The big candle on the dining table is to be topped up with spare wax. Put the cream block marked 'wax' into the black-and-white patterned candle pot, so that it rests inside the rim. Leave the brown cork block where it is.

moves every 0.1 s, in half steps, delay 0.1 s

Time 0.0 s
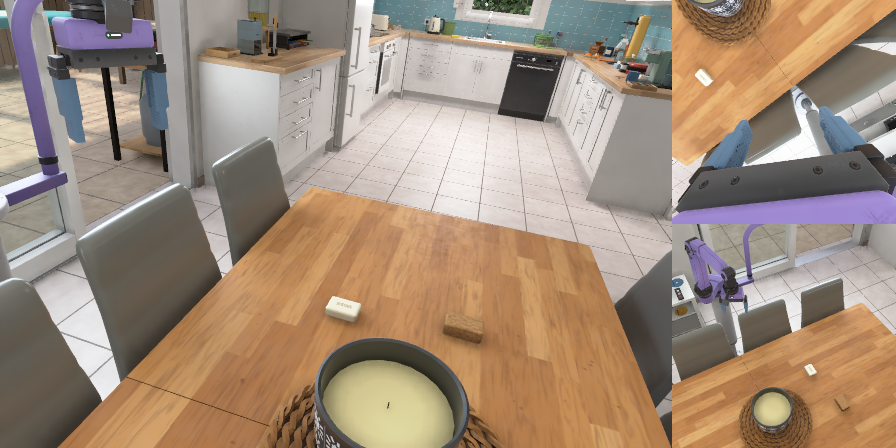C527 R434547393503600498430501428094e364492398

hold
R504506505
R513516513498498499500
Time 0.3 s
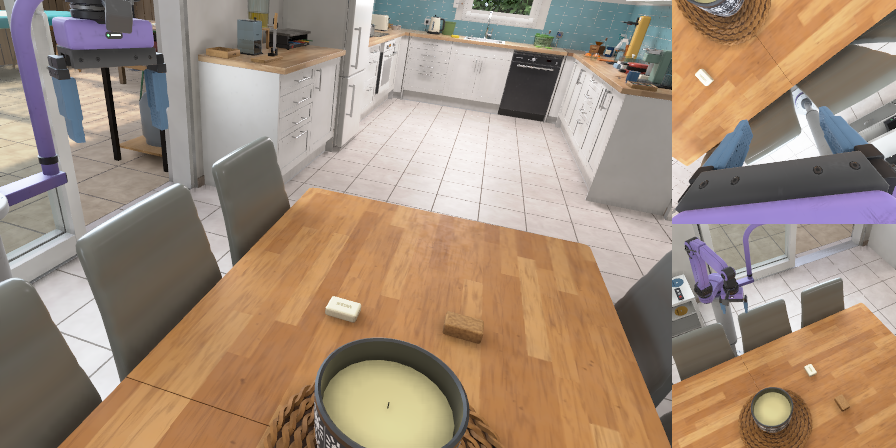C527 R434547393504600498430501428094e364492398

R527532528498496496500
R540548544497494493500
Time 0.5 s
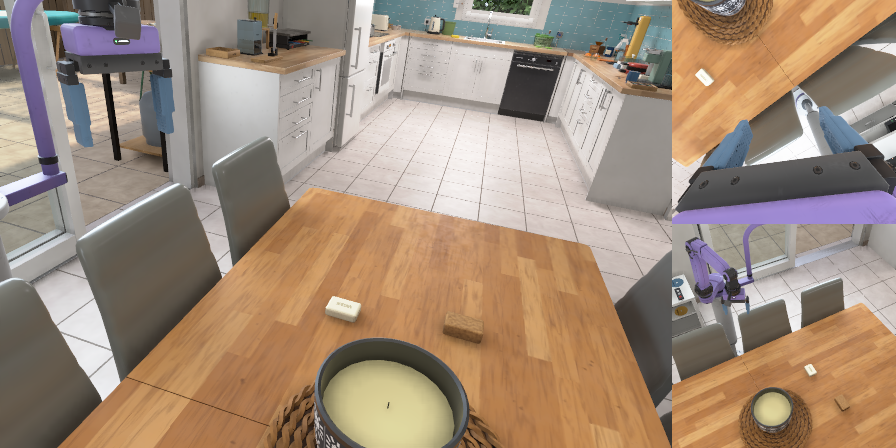C527 R435548395504600498431501428094e365492398

R548560554494492491500
R553566557492492490500
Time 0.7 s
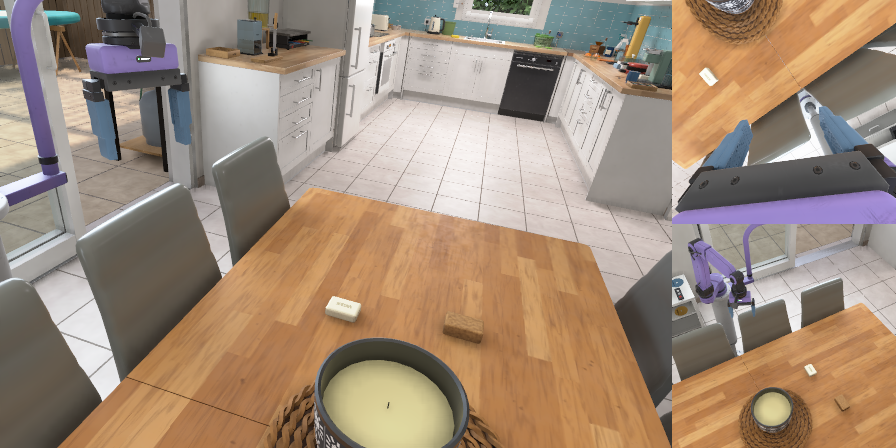C527 R439554399506600497432502426094e369492400

R557568558493492488500
R557570558495490487500
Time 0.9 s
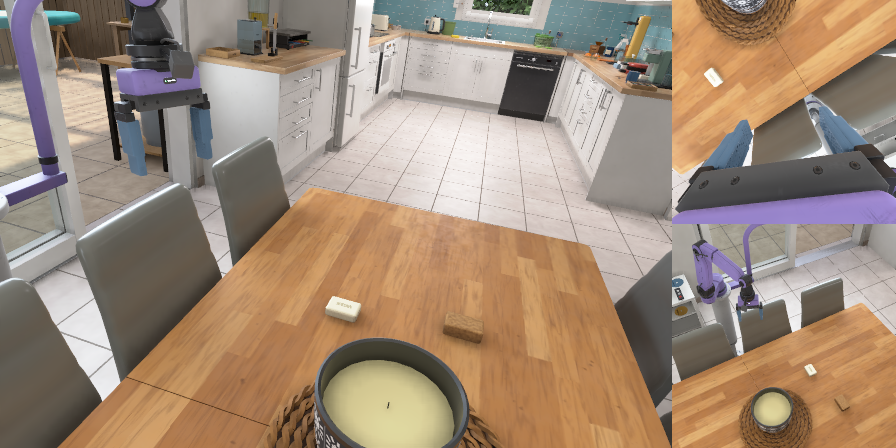C527 R447563407511599493435502424094e374493402

R558570556493488486500
R558568556490488486500
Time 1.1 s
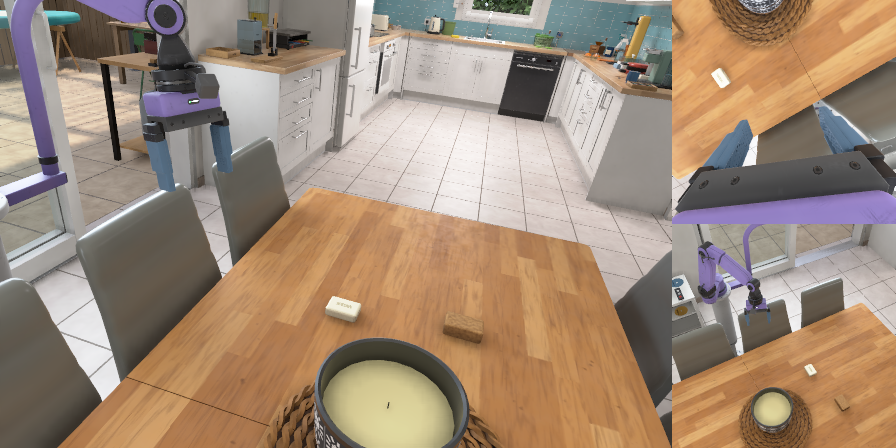C527 R454571414516598491439503421094e380494405

R558568554490488486500
R558570554493488486500
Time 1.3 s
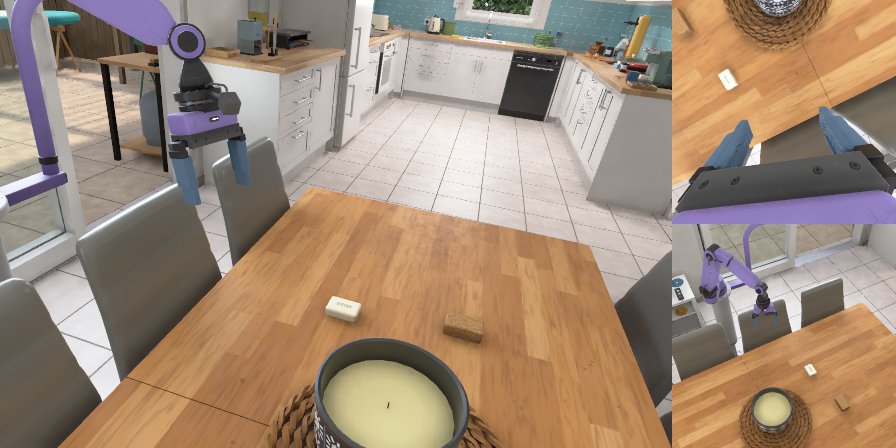C527 R460579420522597488443503418094e386496409

R559570552493488486500
R561570553491488484500
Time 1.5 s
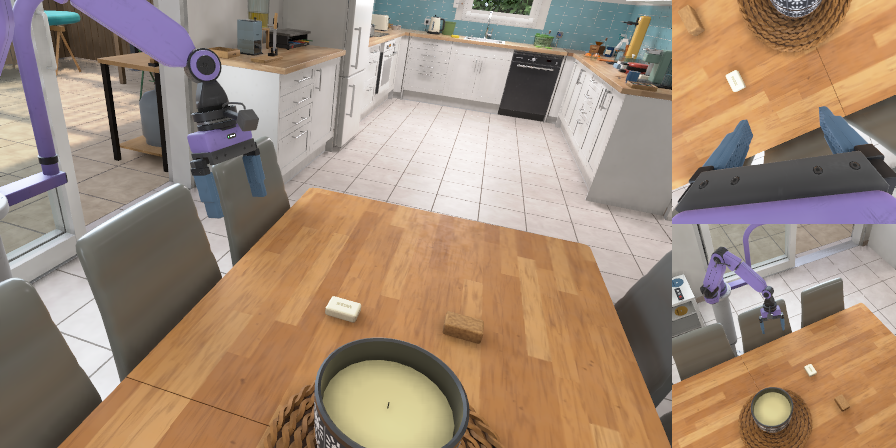C527 R465585424526596487446503416094e393499414

R562572551491488484500
R561572549491488484500
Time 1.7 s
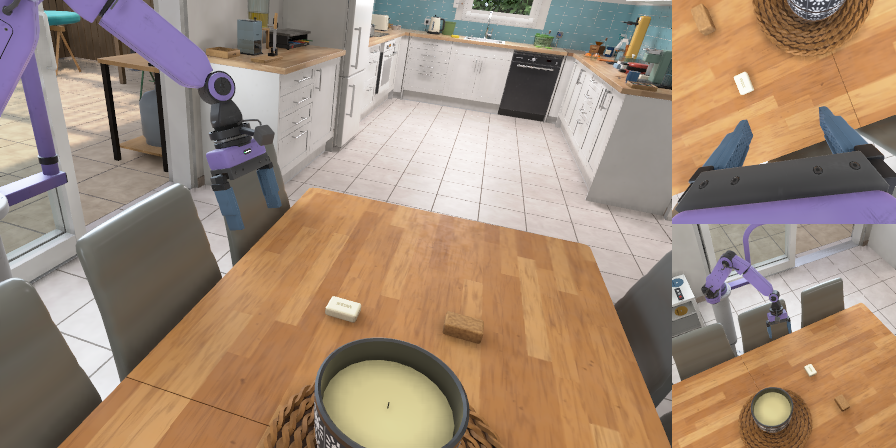C527 R473595432534593485451503413094e401503419

R562572544491488484500
R562574544493488486500e554568539
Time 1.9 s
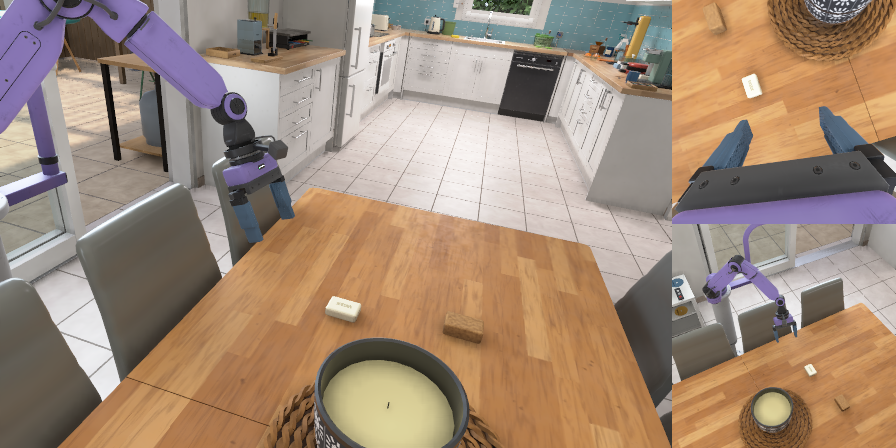C527 R480603437539590483455503411094e408508424

R562574540493488486500
R565576536492490487500
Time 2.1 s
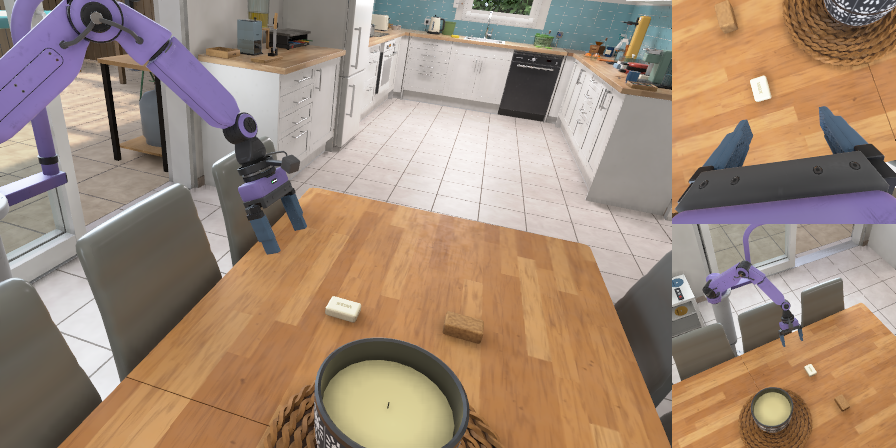C527 R487612442545588483460502408094e414516429

R564578534493492488500
R565578525493492488500
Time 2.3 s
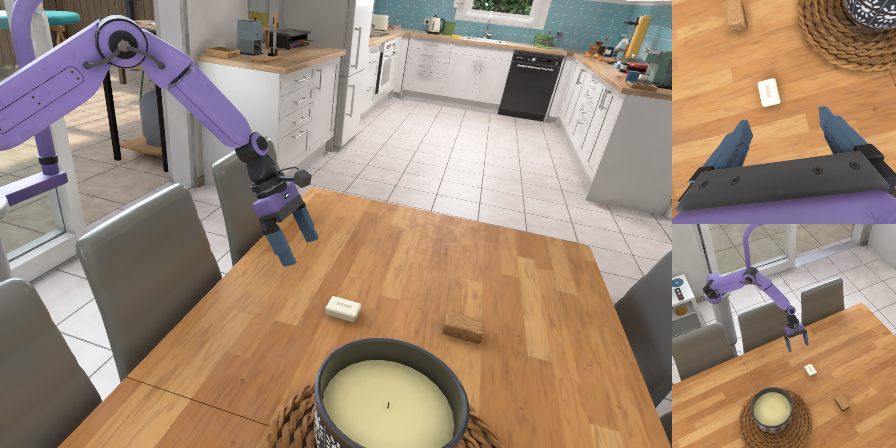C527 R494621447549585482464501407094e420524434

R565578518495492489500
R562576508496494492500
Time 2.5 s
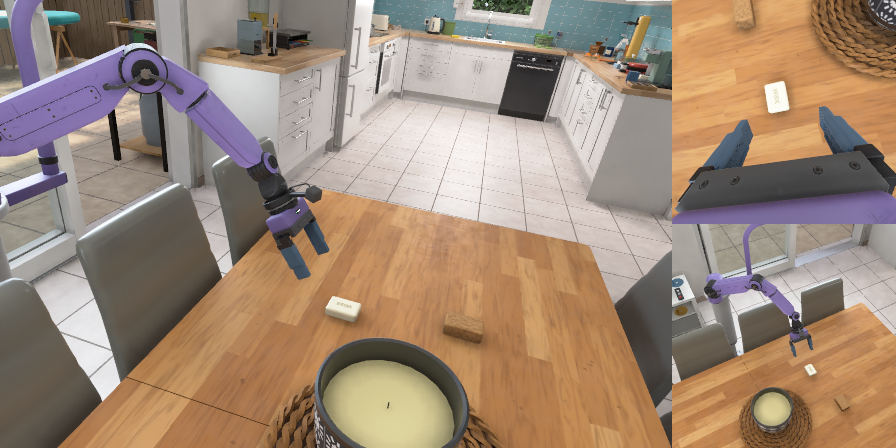C527 R501630450553583482467500406094e425534437

R548560501
R532538495499500497500
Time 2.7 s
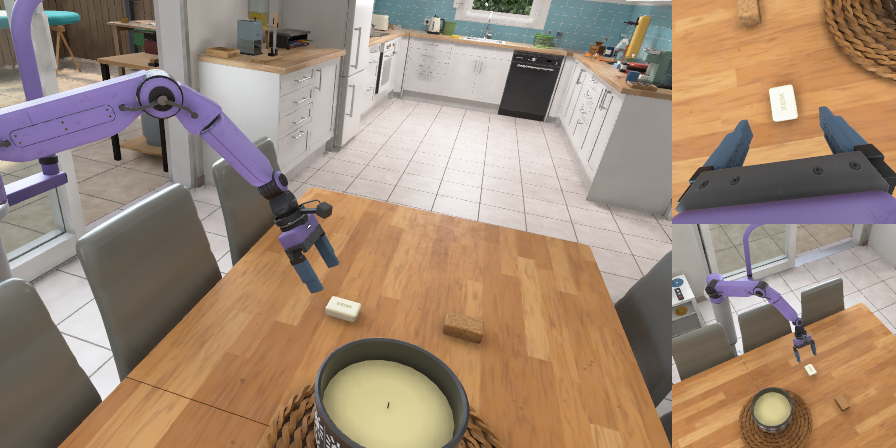C527 R506636451555582482468500405094e430544439

R519520493499500497500
hold
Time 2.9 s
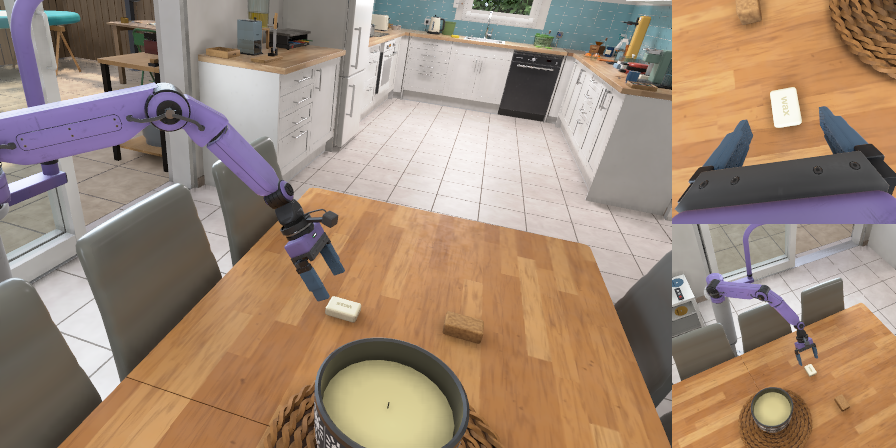C527 R510642450555581481469500405094e432549440

R503500499
hold
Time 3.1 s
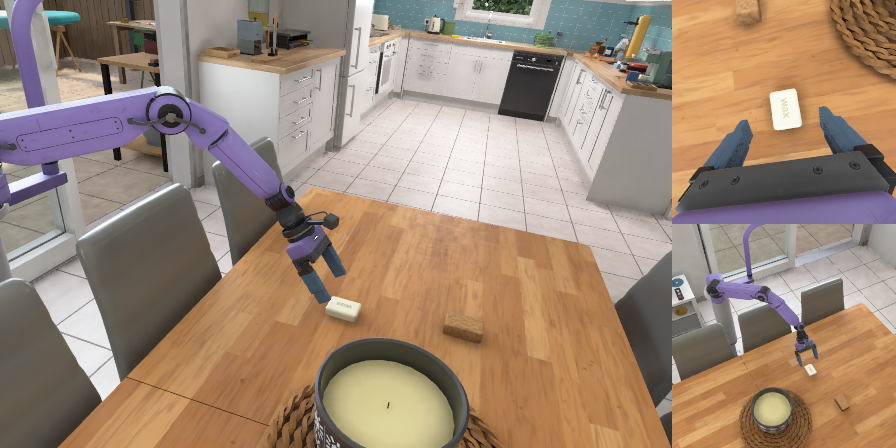C527 R510642450556581481469500405094e433551440

R501500498
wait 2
R503502499
R509512497
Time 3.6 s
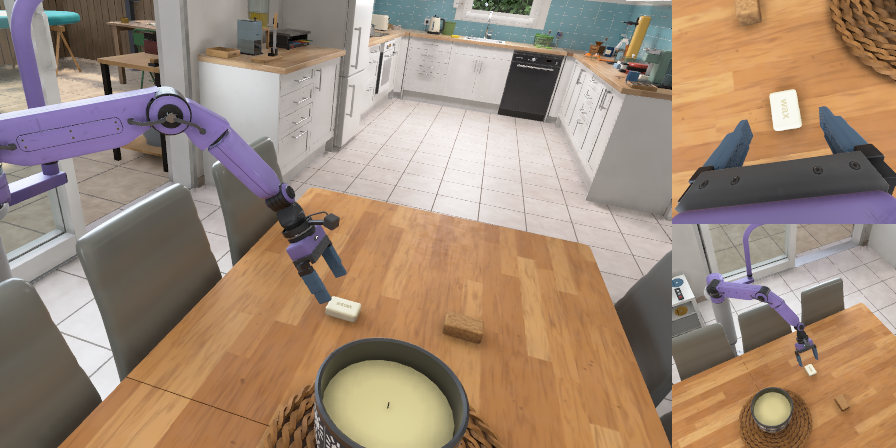C527 R511642450556581481469500405094e433551440

R518524491
R528536487
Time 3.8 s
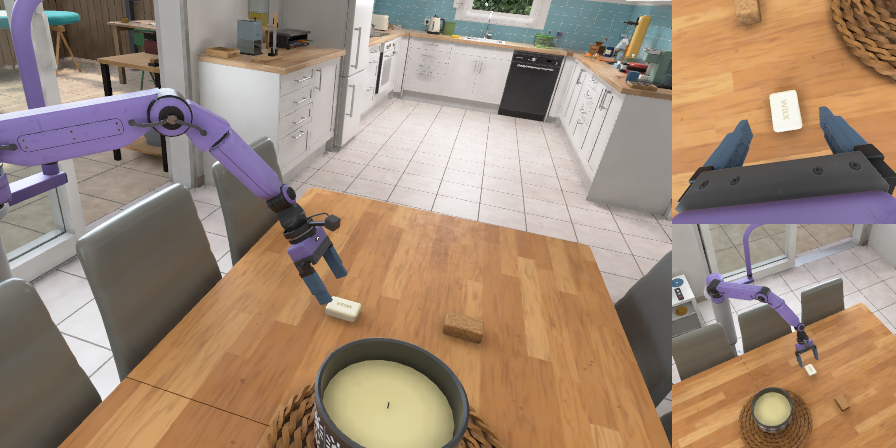C527 R512643450556581481469500405094e434552440

R533544486
R526536491
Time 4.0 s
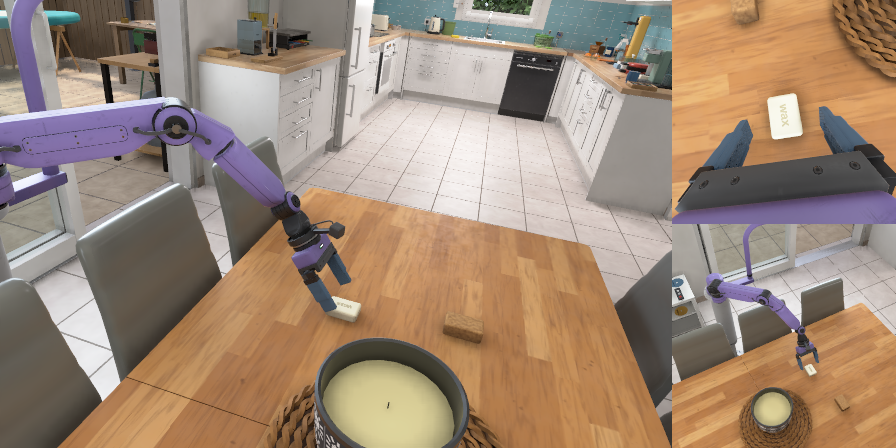C527 R515647448556581481469500405094e436557440

R516524494
R508512498
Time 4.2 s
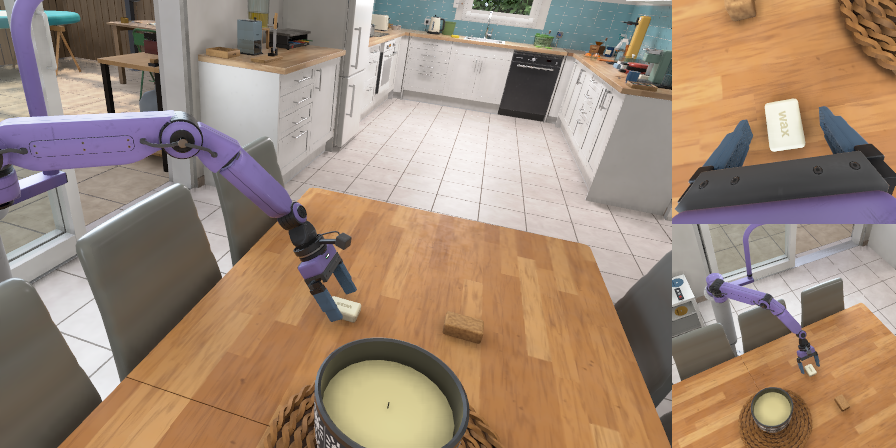C527 R518651447556581481469500405094e438562440

R501504498
hold
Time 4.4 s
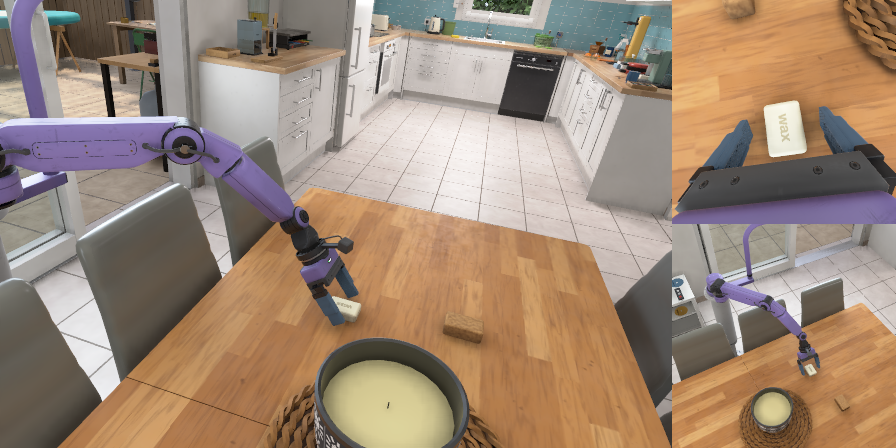C527 R519653447556581481469500405094e438564440

hold
R503500499500502500460
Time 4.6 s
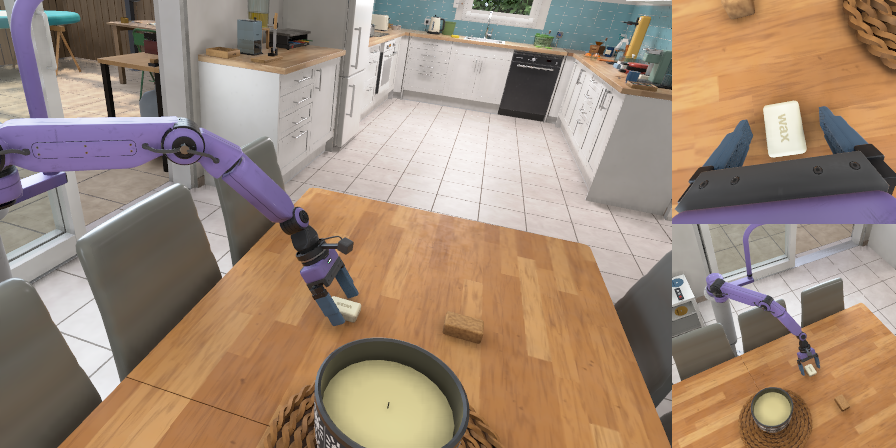C527 R519653447556581481469500405094e438563440

R504502501500502500460
R502502501500500500460
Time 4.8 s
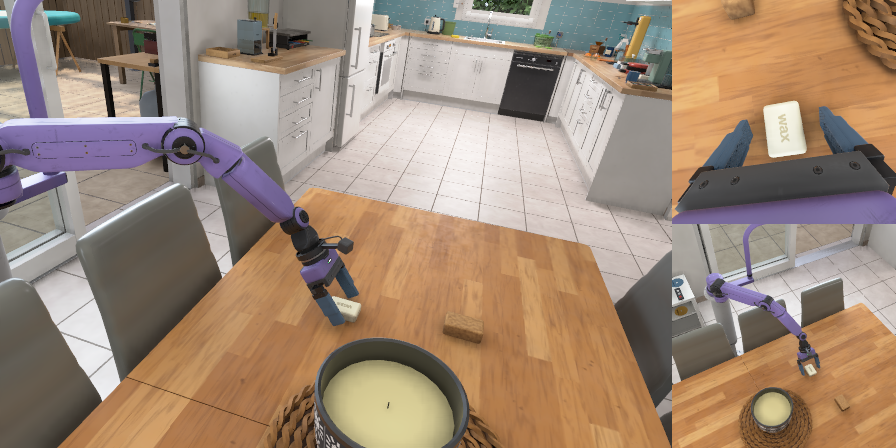C527 R519653447556581481468500405094e438564440

hold
R500500500500500500460
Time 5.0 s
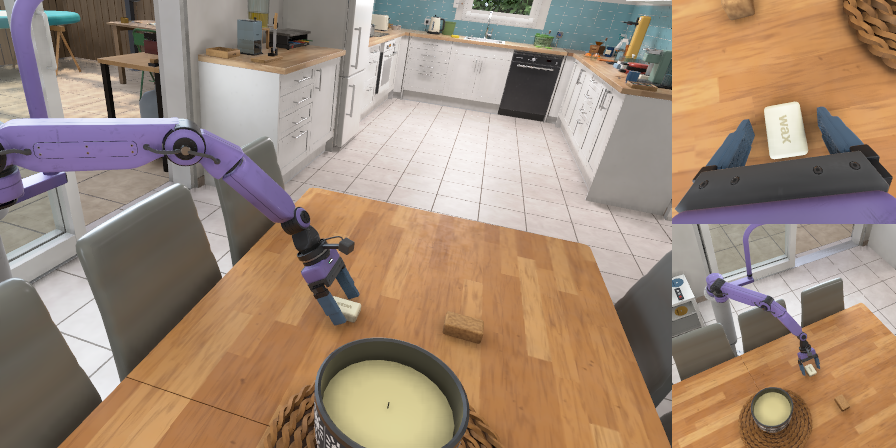C527 R519653447556581481468500405073e439564440

R500500500500500500460
R500500500500500500490
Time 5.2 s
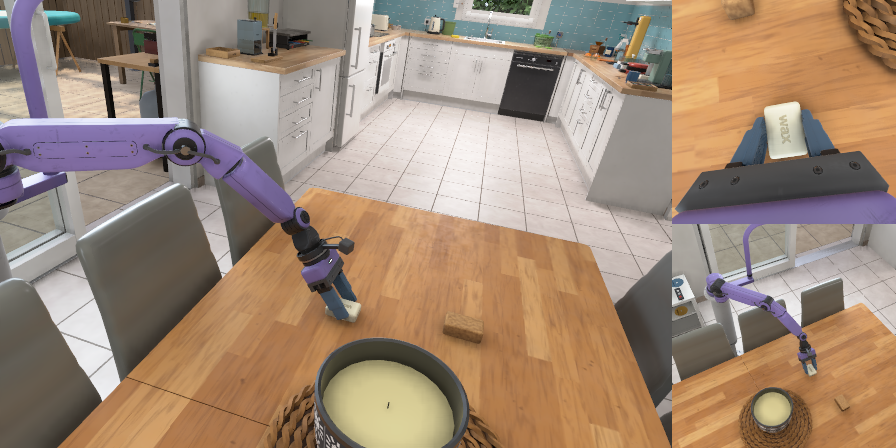C527 R519653447556581481468500405049e439564440

R500500500500500500490
R500500500500500500490
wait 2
R500488500
R501472498
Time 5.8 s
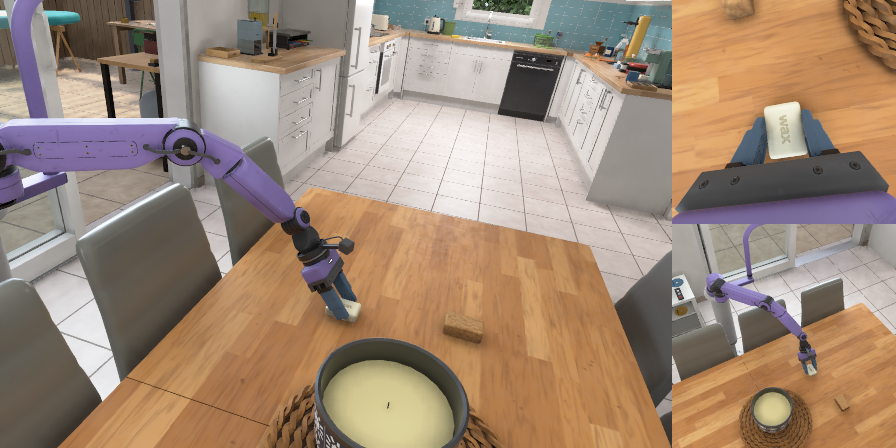C527 R519653447556581481468500405049e439564440

R501448491
R500428483500502500500e491442482
